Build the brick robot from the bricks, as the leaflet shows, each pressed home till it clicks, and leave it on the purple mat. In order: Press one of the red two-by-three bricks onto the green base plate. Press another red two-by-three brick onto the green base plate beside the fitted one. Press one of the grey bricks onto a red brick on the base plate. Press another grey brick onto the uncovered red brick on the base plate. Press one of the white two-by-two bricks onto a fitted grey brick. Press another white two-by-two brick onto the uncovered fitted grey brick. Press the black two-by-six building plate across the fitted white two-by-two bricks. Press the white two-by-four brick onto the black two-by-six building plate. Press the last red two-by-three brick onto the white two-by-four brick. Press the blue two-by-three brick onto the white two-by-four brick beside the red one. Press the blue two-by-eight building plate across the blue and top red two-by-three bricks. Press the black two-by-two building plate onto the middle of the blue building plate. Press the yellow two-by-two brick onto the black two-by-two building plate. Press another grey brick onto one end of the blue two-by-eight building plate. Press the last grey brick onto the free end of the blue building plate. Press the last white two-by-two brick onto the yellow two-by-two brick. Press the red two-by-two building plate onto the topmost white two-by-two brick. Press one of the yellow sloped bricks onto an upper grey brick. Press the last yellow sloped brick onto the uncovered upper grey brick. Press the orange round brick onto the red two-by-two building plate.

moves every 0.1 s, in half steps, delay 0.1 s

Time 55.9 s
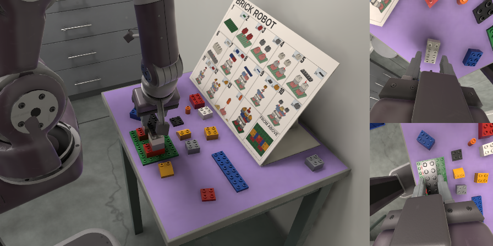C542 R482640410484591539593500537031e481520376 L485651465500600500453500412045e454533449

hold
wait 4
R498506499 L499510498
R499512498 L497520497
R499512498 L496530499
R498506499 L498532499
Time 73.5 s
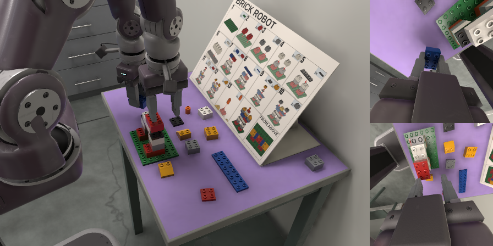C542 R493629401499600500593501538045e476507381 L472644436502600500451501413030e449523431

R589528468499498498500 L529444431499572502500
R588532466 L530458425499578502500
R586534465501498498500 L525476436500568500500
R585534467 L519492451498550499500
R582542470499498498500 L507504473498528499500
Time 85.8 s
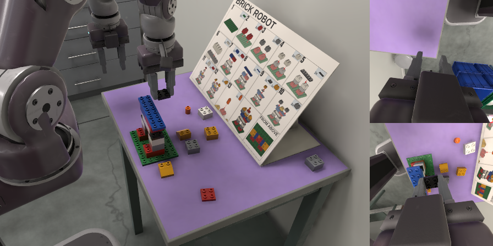C542 R487629418501600500593499538031e471510388 L454631454500600500407500464041e430510440

R476504465
R488500482
R494500492
hold
hold
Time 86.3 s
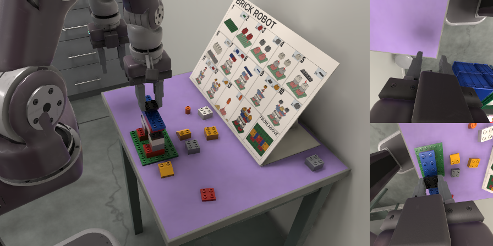C542 R482630410500600499593500537031e469508386 L454631454500600500407500464041e430510440

hold
R501504496
R503510497502502501500
R502510499
R500506500
R498502499
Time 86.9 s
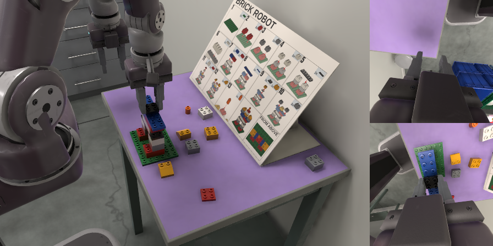C542 R482631409500600499593501536031e470509387 L454631454500600500407500464041e430510440

R498500499
R498500499
R498502501
R498506499
R499512498
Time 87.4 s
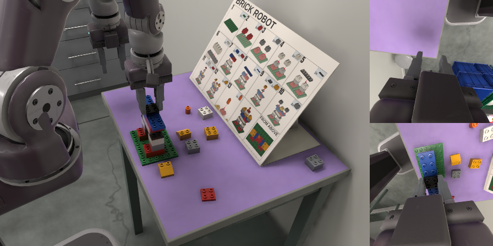C542 R482632410500600499593500536031e470510387 L454631454500600500407500464041e430510440

R499514498
R499514496
hold
hold
R499506496
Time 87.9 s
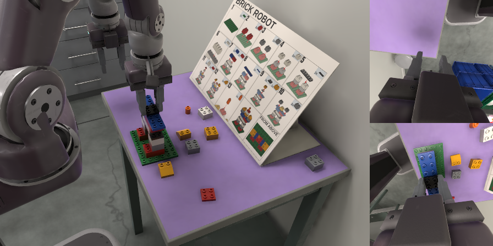C542 R482633410500600500593500536031e471510388 L453631454500600500407500464041e430510440

R499500496
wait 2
R499500498
hold
R499500498500500500511
hold
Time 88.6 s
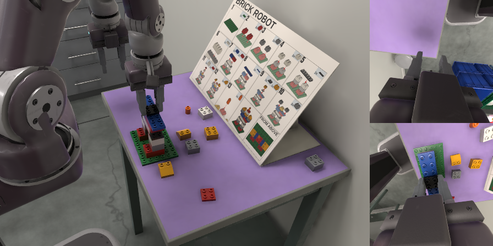C542 R482633410500600499593500536031e471510388 L454631454500600500407500464041e430510440

hold
hold
R499494498
R498476499
R504462501500500500504
R533468507500504500500
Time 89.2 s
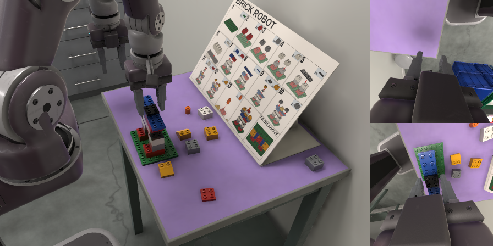C542 R482631409500600499593500536042e470509386 L454631454500600500407500464041e430510440

R563488513500508500500
R581518515500510500500
R585544516500510500500
R583556516501510498500
R582558518501510498500
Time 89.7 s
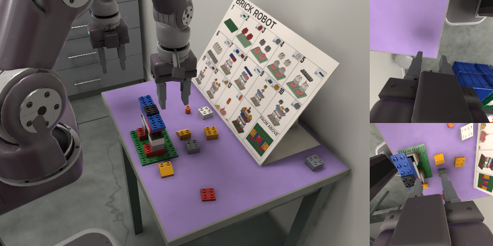C542 R498631413499600499595501530046e479513386 L454631454500600500407500464041e430510440

R580558517501510498500
R577558514501510498500
R561554510501508496500
R542544507
R520528503501502498500
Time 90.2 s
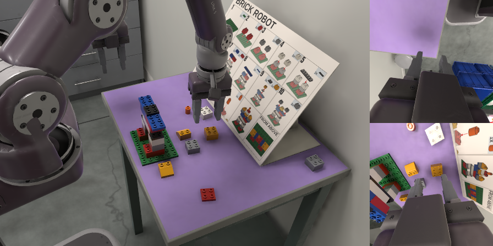C542 R518647418499600499598501522046e493530391 L454631454500600500407500464041e430509440

R506516502
hold
hold
hold
R498510499
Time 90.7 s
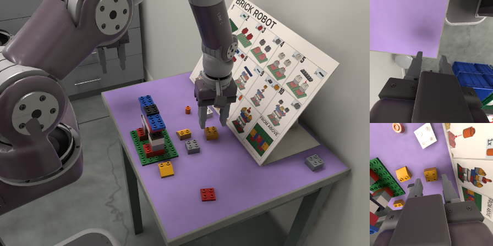C542 R521651418500600499598501521046e496535392 L454631454500600500407500464041e430509440

R496522499
R496530499
R498534499
R499528498
R499518498
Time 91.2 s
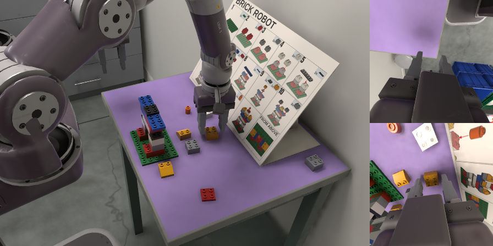C542 R521657418500600499598501521046e497540394 L454631454500600500407500464041e430509440

R499508498
hold
R500500500
R500498500502500499460
R498498499501500498460
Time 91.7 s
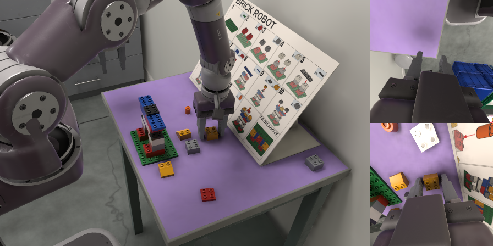C542 R521660418500600499598501521046e498542394 L454631454500600500407500464041e430509440

R499498498500500500460
hold
hold
hold
R498476499
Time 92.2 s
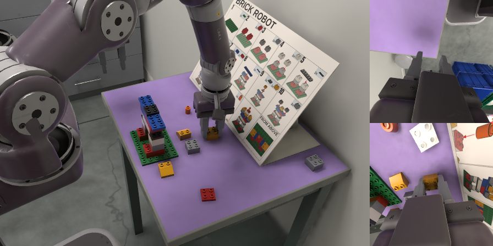C542 R521660418500600500598500521030e498542394 L454631454500600500407500464041e430509440

R496450499
R486424496
R471410492500498500500
R448410486500494500500
R428424483498492501500
